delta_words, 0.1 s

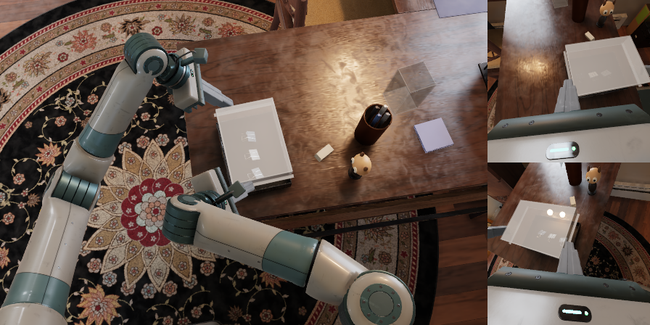R 1 962 267, 42 80 44, 39 28 -88, 0. L -48 958 474, 57 82 1, 16 -10 -98, 0. Camera 1069, -1 95 32, 100 1 0

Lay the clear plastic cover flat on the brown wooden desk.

R left 1 up 5 away 4 tipaway 1 L right 2 up 4 near 4 tipnear 1 cw 1
